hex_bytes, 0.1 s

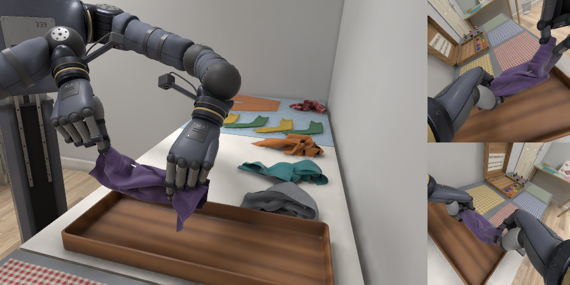R -190 217 539, 37 93 2, 11 -2 -99, 0, tips 16 41 123, 16 56 125, 7 45 63, -10 43 56, -22 42 51. L -60 281 506, -20 98 5, 24 0 97, 1, tips 14 -37 124, 16 -60 125, 6 -45 62, -10 -43 56, -22 -42 51. Base. Camera 401, 1 34 94, 100 -4 0

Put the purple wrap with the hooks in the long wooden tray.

800800800800800800FFF800800800800800800800800800800800800800800800800800800800800800FFF800800800800800800800800800800800800800800800800800800
